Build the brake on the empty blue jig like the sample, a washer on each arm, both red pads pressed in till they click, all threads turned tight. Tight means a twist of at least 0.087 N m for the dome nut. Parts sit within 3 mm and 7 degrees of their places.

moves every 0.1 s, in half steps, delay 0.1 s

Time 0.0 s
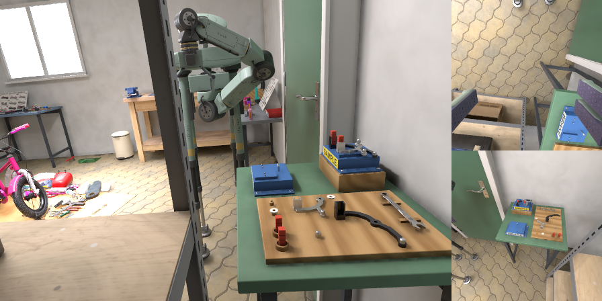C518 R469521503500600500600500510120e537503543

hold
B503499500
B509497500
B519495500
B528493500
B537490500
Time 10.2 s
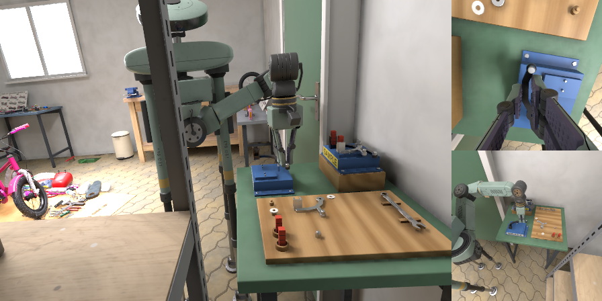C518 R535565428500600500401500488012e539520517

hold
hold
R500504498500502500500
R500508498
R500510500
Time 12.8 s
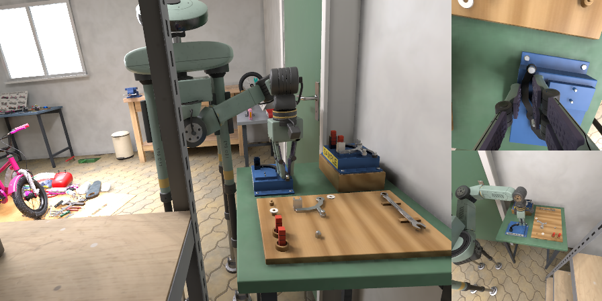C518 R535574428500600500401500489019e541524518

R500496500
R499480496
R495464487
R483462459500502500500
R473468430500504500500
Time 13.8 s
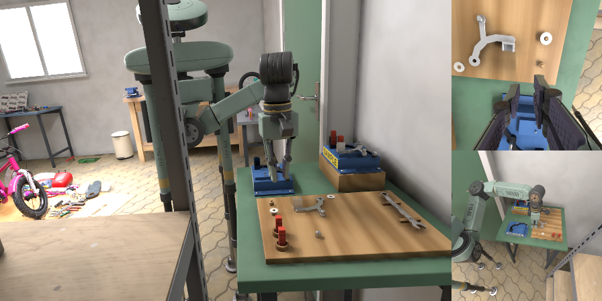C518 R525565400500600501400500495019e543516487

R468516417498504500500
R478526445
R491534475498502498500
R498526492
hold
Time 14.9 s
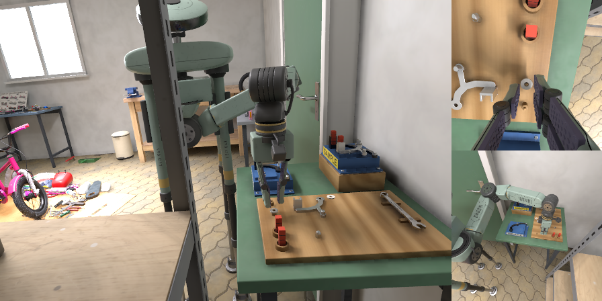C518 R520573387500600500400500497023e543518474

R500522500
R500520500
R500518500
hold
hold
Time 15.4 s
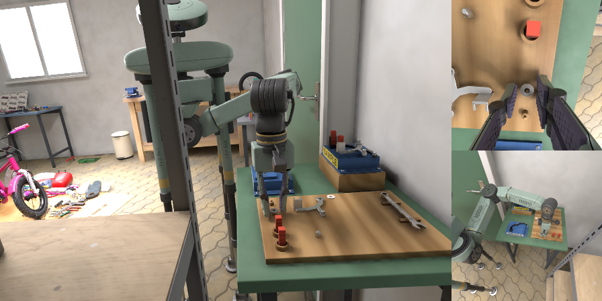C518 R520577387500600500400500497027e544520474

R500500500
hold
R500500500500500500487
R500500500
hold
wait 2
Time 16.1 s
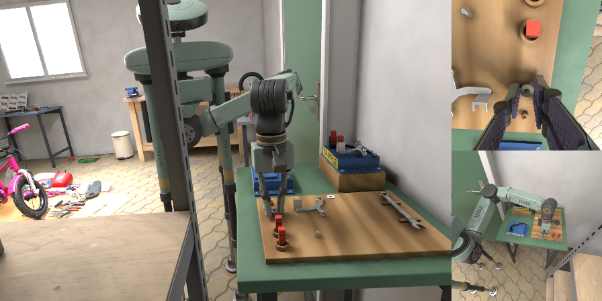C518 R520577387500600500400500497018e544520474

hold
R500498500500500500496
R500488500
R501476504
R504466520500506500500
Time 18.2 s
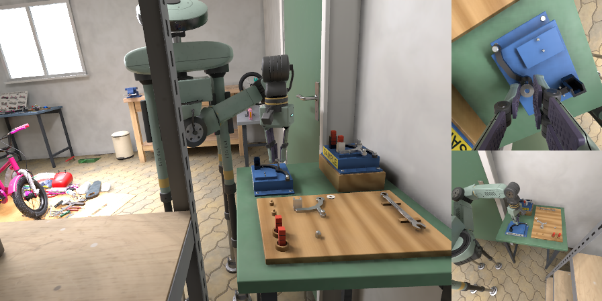C518 R532566438500600500414500551017e538525525

R500504500
R500508500
R500510500
R500510500
R500510500
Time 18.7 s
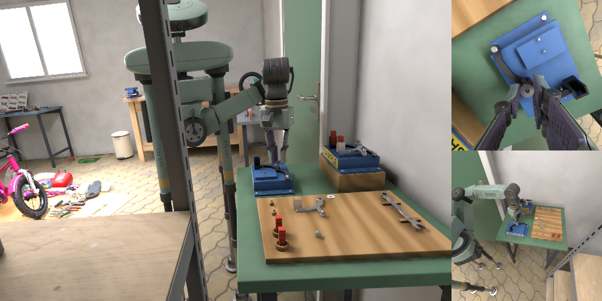C518 R532568438500600500414500550017e538526525

R500510500
R500510500
R500510500
R500510500
R500510500
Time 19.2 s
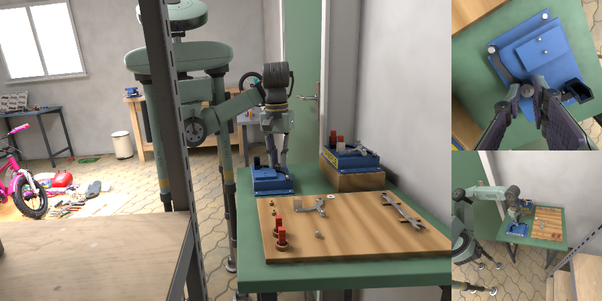C518 R532571438500600500414500550017e539528526

R500510500
R500508500
R500506500
hold
hold
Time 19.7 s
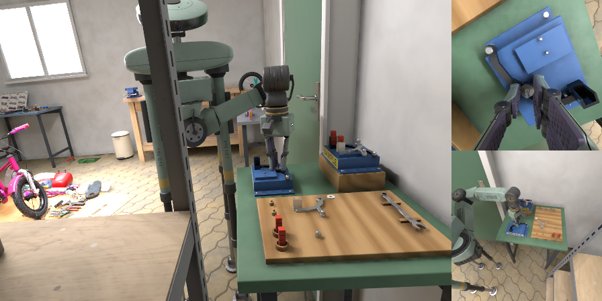C518 R532572438500600500414500550017e539529526

R500500500500500500511
hold
hold
hold
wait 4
R500498500
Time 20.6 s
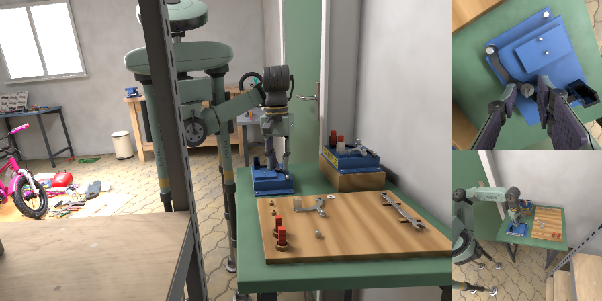C518 R532572438500600500414500550028e539529526

R502482498
R504462491
R517456464
R529464436
R539478416
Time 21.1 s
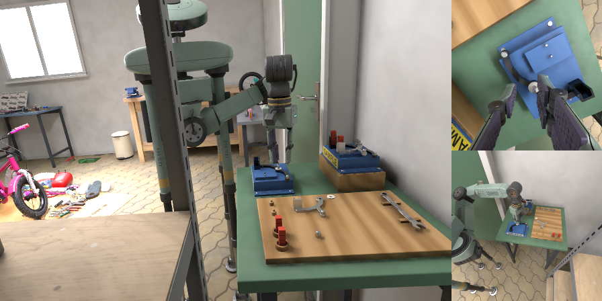C518 R535564430500600500414500550028e541524518

R542492409
R545496404
R544500407
R542508409
R539518416
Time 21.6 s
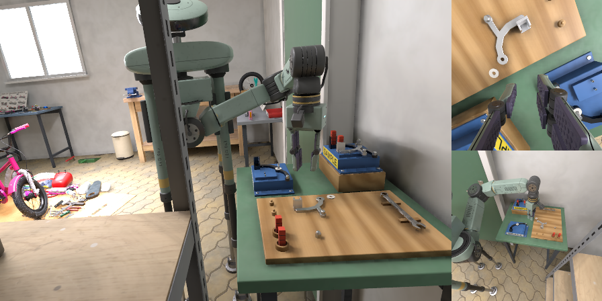C518 R547563406499600501414499550028e545522493

R526530448
R513536475
R505526493
hold
hold
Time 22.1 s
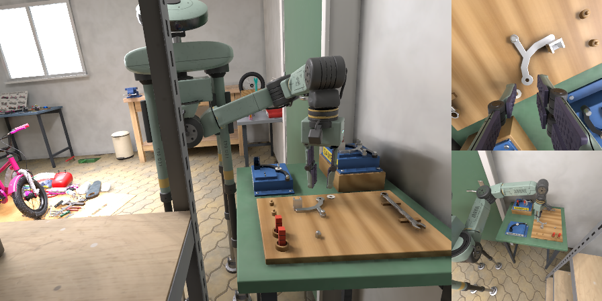C518 R550569399500600501414500550028e546525487

hold
R500516498
R498534498
R498540500
R500534502
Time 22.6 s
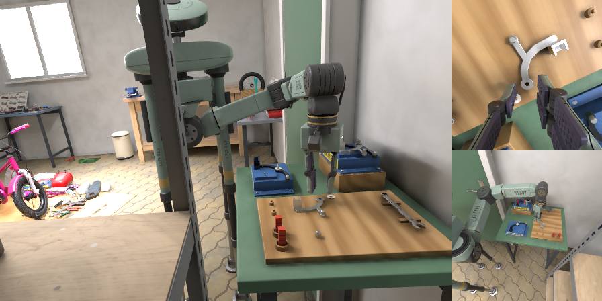C518 R550575398500600500414500550028e547528487

R500526500
R500522500
hold
hold
R500500500
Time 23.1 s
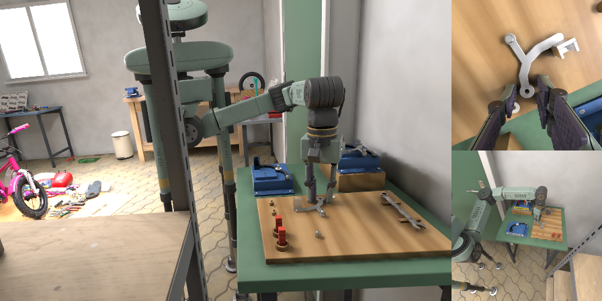C518 R550579399500600500414500550028e548530488

hold
R500500500500500500482
hold
hold
hold
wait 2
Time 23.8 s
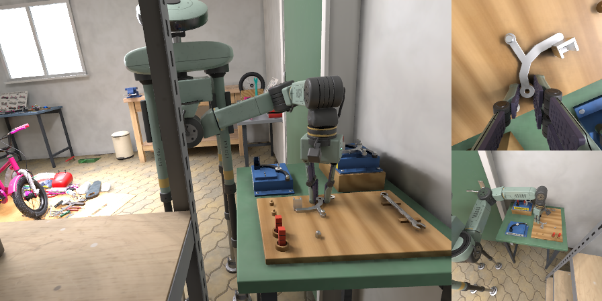C518 R550579399500600500414500550018e548530488

hold
hold
R500498500
R500488502
R497474507
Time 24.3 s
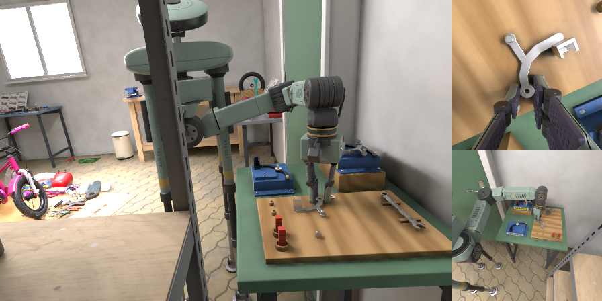C518 R550579399500600500414500550018e548529488

R487460527
R476454552
R466458573
R459464586
R456470593
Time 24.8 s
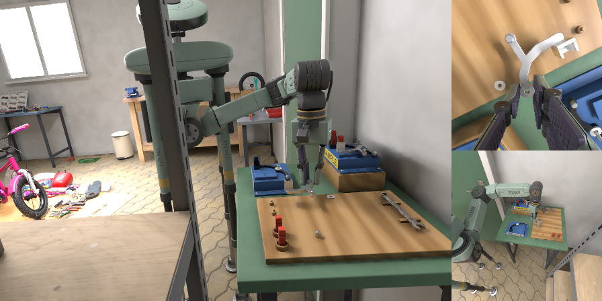C518 R544569411501600500414501550018e545524502

R456470593
R458476591
R460482588
R471502564
R482518539
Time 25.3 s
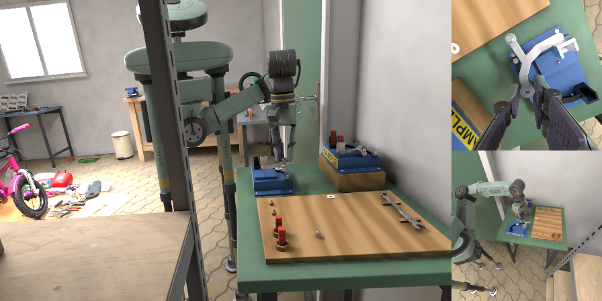C518 R534562434501600500414501550018e539524523

R493518516
hold
R500500500
hold
hold
R500504500
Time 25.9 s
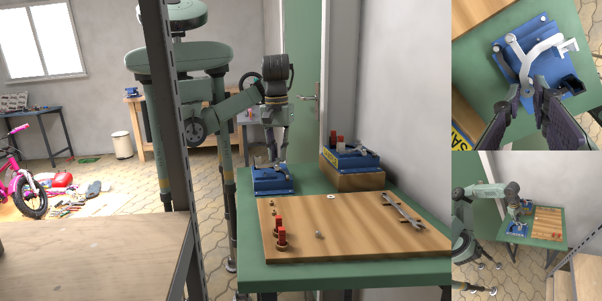C518 R532565438500600500414500550018e538525525

R500508500
R500510500
R500510500
R500510500
R500510500
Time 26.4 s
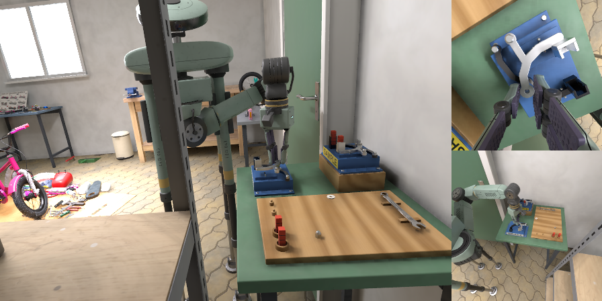C518 R532568438500600500414500550018e538527525

R500508500
R500508500
R500510500
R500510500
R500508500
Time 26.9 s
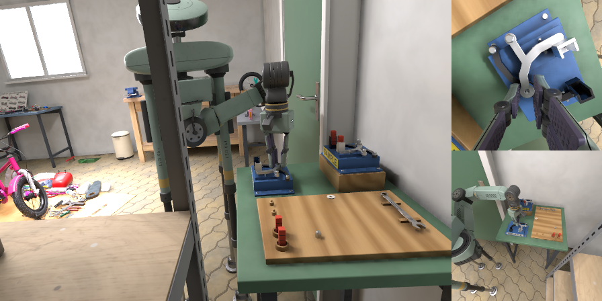C518 R532570438500600500414500550018e539528526

R500508500
R500506500
hold
hold
R500502500500500500512
hold
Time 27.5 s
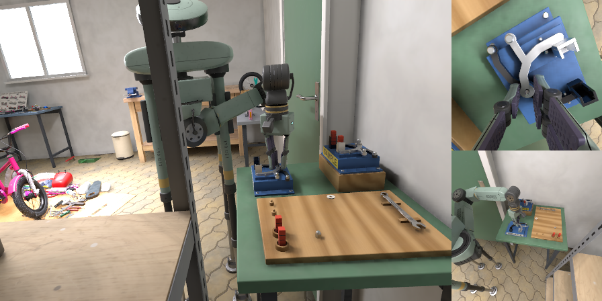C518 R532571438500600500414500550018e539528526

hold
hold
hold
hold
R500488500
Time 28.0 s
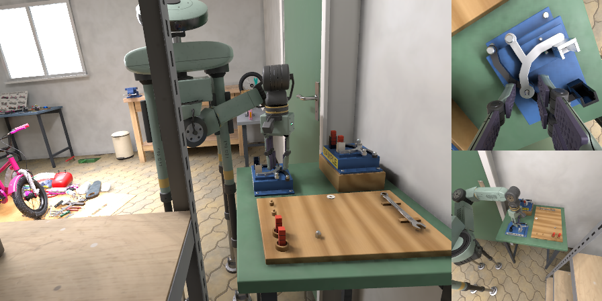C518 R532572438500600500414500550030e539529526

R500472500
R511464485498508500500
R531468463494524501500
R543480444492540500500e513490465
R550496436487554497500e511492465
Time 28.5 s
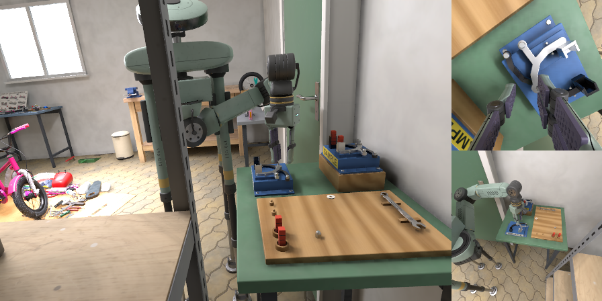C518 R537564431499600497423501564030e541526520

R550506436485560495500e518518468
R548512439482562494500e522538467
R547512441484562491500
R547512441483564489500
R549518441483562489500
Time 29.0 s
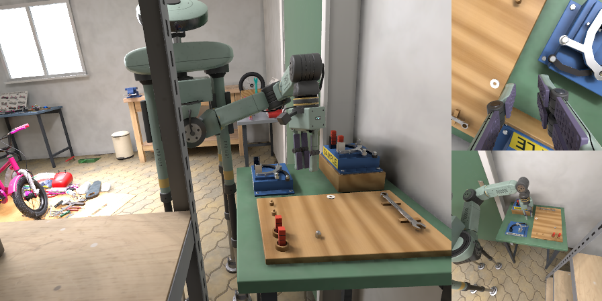C518 R550566415499599483469516594030e546534511

R549528441485556487500
R537534451487542488500
R521538473492526491500
R508530490495512497500
hold
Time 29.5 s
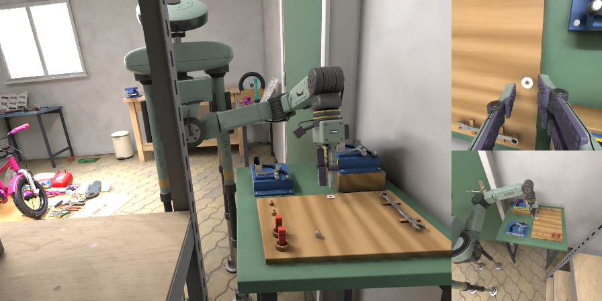C518 R558575405499597475503525597030e548543505

hold
R498500500500500498500
hold
hold
R500508500500500500504
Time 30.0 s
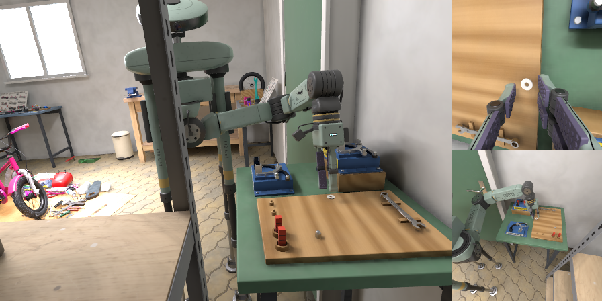C518 R558575405499597474504526597030e548543506

R500518500
R500522500
R500520500
R498518500
R498516500
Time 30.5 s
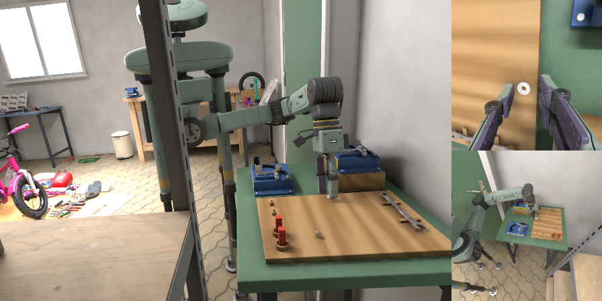C518 R558580405499597474504526597034e548546507

R501508504
R502502508
R500502510
R500502510
hold
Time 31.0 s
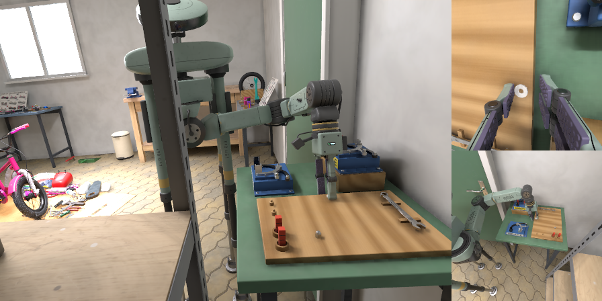C518 R558581406499597474504526596034e548547508

hold
hold
R500502500500500500480
hold
hold
hold
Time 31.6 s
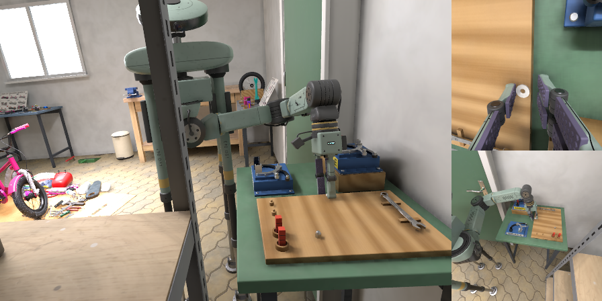C518 R558580406499596473504527596022e548547509

R500504502
hold
hold
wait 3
R500494500
R500484500
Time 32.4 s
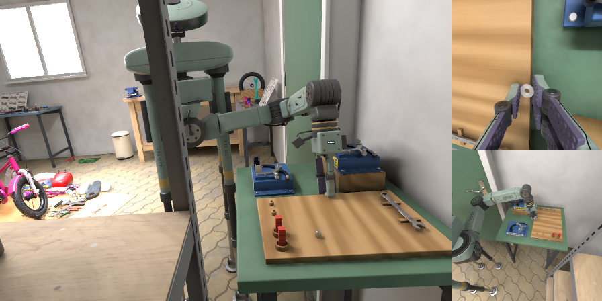C518 R558580407499596474504526596016e548547509

R500472500
R497468505502496500500
R482462520504482501500
R465460538505466503500
R456464550504450501500
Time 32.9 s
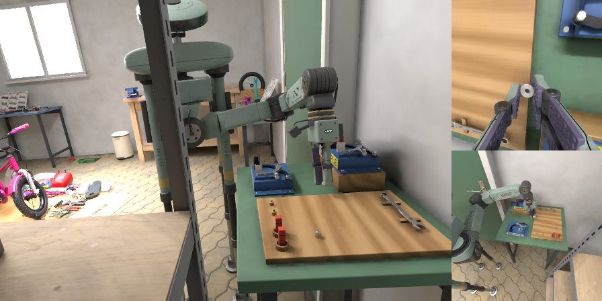C518 R554571411502597476491524597016e547540511

R453474557504438501500
R452480555504432501500
R454482553504432501500
R454484553502432500500
R454484553500432500500
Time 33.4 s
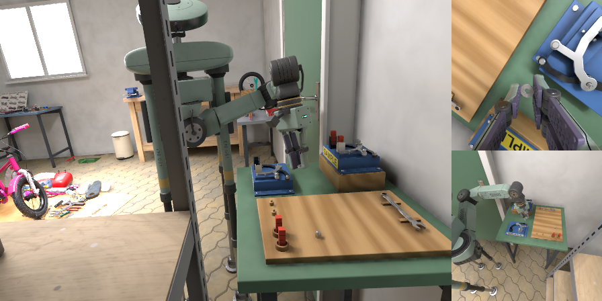C518 R542566425515598484438522575016e540528523

R451486558498432498500
R451494558497438497500
R464510542497456497500e483492528
R479520525498472498500e504524511
R492518510e511528502
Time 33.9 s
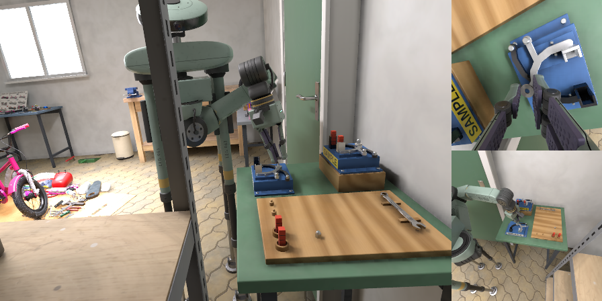C518 R532566438524597490411526538016e534523531

R497508503500496502500
hold
hold
hold
R500504500
R500506502
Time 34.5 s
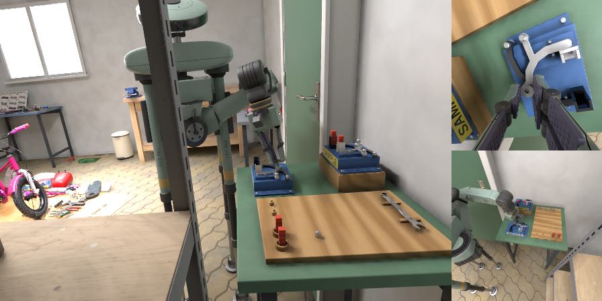C518 R531567438524597490411525537016e535525531

R500508502
R500510500
R500510498
R500508500
R500504500
